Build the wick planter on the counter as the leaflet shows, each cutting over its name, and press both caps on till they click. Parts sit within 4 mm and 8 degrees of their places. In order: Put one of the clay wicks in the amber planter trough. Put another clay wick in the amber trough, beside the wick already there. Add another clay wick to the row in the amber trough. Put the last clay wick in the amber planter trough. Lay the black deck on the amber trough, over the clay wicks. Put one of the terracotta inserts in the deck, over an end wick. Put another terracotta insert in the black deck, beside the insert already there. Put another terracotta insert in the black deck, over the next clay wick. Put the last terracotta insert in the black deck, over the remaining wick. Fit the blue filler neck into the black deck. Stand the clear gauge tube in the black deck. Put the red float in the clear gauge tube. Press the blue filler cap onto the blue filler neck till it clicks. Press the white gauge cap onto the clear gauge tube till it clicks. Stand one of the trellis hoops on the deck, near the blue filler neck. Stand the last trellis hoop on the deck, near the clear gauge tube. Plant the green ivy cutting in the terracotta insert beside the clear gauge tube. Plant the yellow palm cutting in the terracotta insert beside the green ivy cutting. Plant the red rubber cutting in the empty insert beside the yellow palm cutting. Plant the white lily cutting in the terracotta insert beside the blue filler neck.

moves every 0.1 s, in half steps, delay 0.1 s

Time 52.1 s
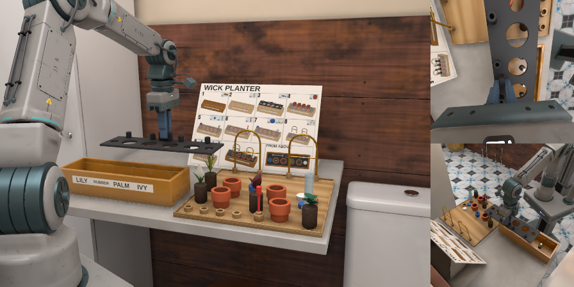C515 R459568526499600501465500406012e423481451

R392514498
R401524499
R428538499
R458548499
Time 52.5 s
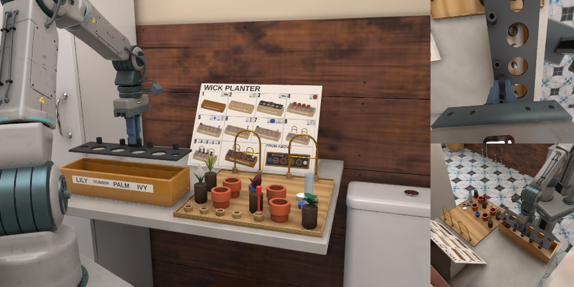C515 R439573526499600501465500406012e416479449

R484542498
R496526499
R501512498
hold
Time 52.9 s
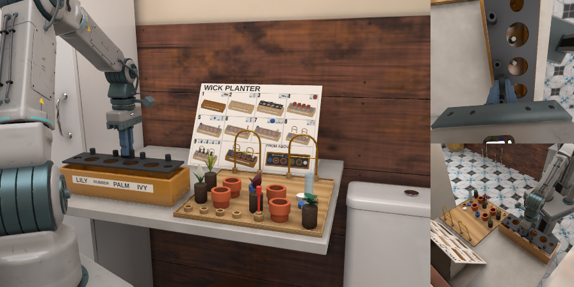C515 R437580526499600500465500406012e415481451

R500500500
R500500500
hold
hold
hold
